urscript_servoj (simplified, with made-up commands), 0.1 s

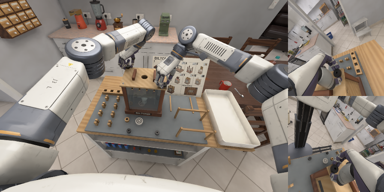R joints 88 25 -82 73 122 -88 -78, 540 -52 312, 0 0 -100, -61 79 0, 27, tips 15 26 124, 24 67 126, 6 68 125, -10 40 66, -21 39 60. L joints 95 1 -102 34 77 -115 134, 674 166 311, 0 0 -100, 31 -95 0, 27, tips 15 -26 124, 24 -68 125, 7 -67 125, -10 -41 66, -21 -40 60. Torso joints 864. Base. Head 6 50. Camera 127 8 692, 64 7 -76, 11 -99 0
right: servoj([1.5355, 0.4321, -1.4384, 1.2758, 2.1369, -1.5430, -1.3648])
right: rq_move(184)
right: set_thumb([0.015, 0.026, 0.124])
right: set_index([0.024, 0.067, 0.126])
right: set_middle([0.006, 0.068, 0.125])
right: set_ring([-0.010, 0.040, 0.066])
right: set_little([-0.021, 0.039, 0.060])
left: servoj([1.6637, 0.0253, -1.7720, 0.5937, 1.3406, -2.0153, 2.3411])
left: rq_move(184)
left: set_thumb([0.015, -0.026, 0.124])
left: set_index([0.024, -0.068, 0.125])
left: set_middle([0.007, -0.067, 0.125])
left: set_ring([-0.010, -0.041, 0.066])
left: set_little([-0.021, -0.040, 0.060])
set_torso([0.864])
set_base([0.000, 0.000, 0.0000])
set_head([0.1070, 0.8667])

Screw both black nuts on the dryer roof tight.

right: servoj([1.5337, 0.4487, -1.4369, 1.3018, 2.1309, -1.5133, -1.3214])
right: rq_move(204)
right: set_thumb([0.015, 0.030, 0.124])
right: set_index([0.024, 0.061, 0.126])
right: set_middle([0.006, 0.063, 0.125])
right: set_little([-0.022, 0.039, 0.059])
left: servoj([1.6681, 0.0425, -1.7730, 0.6344, 1.3325, -2.0018, 2.3225])
left: rq_move(202)
left: set_thumb([0.015, -0.030, 0.124])
left: set_index([0.024, -0.064, 0.125])
left: set_middle([0.007, -0.062, 0.125])
set_base([0.000, 0.000, 0.0001])
